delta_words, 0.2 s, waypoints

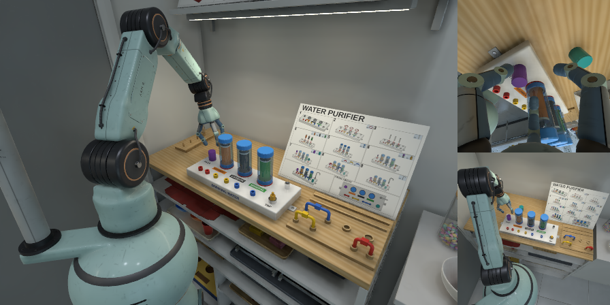R -86 483 995, 19 97 -16, 97 -21 -15, 70, tips 0 -43 146, 37 21 146, -37 22 147. Base. Camera 591, -3 48 88, 100 5 0

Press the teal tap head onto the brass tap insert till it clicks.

R right 16 down 2 away 12 tipnear 2 ccw 22 tipleft 5 open 1t500500500i501500500m500501500 B500500500
